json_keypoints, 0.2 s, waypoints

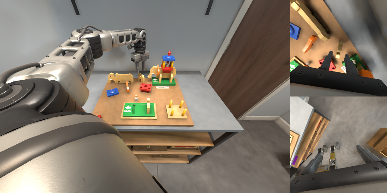R 368 -285 1159, 0 0 -100, 0 -100 0, 110. L 512 500 976, 0 0 -100, 99 -12 0, 38. Base. Head 44 45. Camera 98 57 1319, 51 49 -71, 69 -72 0
{"right": {"points": [367.8, -285.0, 1279.4, 367.8, -219.7, 1159.6, 367.9, -349.7, 1159.3]}, "left": {"points": [512.8, 500.0, 1096.3, 541.1, 496.8, 976.2, 483.8, 503.5, 976.4]}, "base": [0.0, 0.0, 0.000], "head": [0.768, 0.784]}

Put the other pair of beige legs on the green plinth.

{"right": {"points": [367.4, -285.4, 1279.2, 367.3, -220.2, 1159.3, 367.4, -350.2, 1159.0]}, "left": {"points": [512.8, 499.7, 1066.3, 541.1, 496.7, 946.2, 483.8, 503.6, 946.4]}}
